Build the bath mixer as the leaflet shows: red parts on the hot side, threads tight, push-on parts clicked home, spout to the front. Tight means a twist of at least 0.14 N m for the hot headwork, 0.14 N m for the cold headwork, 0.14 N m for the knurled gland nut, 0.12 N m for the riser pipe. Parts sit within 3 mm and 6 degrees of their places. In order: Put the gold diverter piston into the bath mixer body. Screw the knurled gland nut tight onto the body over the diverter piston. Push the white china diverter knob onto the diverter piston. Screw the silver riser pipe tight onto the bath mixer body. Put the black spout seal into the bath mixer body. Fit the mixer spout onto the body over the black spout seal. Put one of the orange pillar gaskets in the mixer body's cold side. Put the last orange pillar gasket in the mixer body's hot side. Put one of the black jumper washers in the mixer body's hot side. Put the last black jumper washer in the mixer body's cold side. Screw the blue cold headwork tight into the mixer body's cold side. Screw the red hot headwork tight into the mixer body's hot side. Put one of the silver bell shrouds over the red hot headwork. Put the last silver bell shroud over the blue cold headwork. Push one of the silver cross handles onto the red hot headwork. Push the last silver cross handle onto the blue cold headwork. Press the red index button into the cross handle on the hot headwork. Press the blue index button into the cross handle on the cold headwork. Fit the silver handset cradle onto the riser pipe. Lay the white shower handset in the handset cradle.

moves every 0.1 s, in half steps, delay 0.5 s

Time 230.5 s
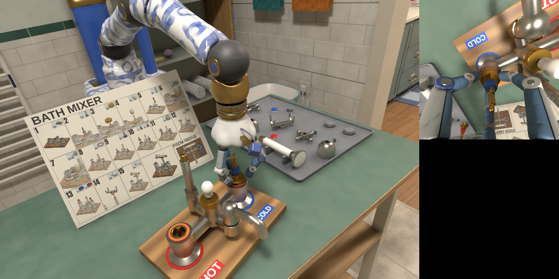C531 R500597369497600502400497506040t500472647i524514646m476514646e454510429

R500500500502394498500
R500500500502392498500
R500500500502392500500
R498500500502392500500e481506490
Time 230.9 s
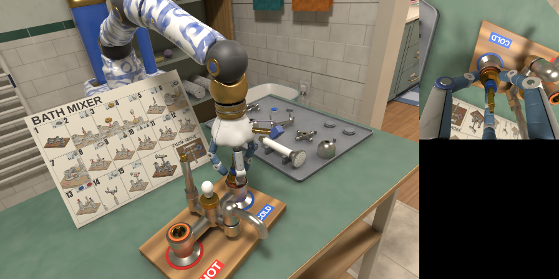C531 R500597369498600501435500424040t500472647i524514646m476514646e450510427

R498500500500392498500
R498500500500390498500
R500498500500390500500
R500500500500392500500
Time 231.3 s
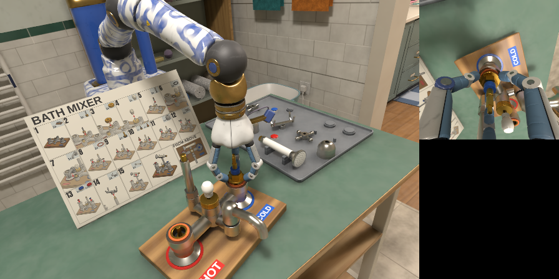C531 R500597369498600501499501400040t500472647i524514646m476514646e448511425

R500500500502392500500e485514489
R500500500500394500500
R500500500500394500500
R500500502500392500500
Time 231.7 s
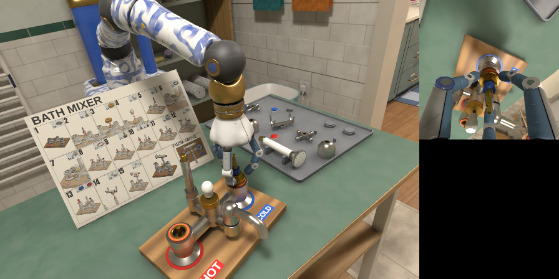C531 R500597369499600500573501432040t500472647i524514646m476514646e444511423

R498500500500392500500
R498500500500392500500
R500500500500392500500t500502500m501499500e484514491
R500500500500408498500t500505500i496498500m504498500
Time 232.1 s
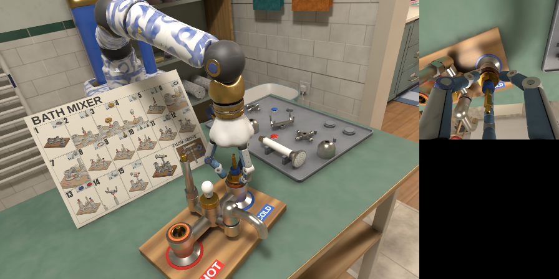C531 R500597369499600500600501506040t500472647i524514646m476514646e442514421

R500500500500428498500
R500500502498458500500t500505500m504498500
Rt500505500i496498500m504497500
R500500500500498500500t500505500i497498500m504497500
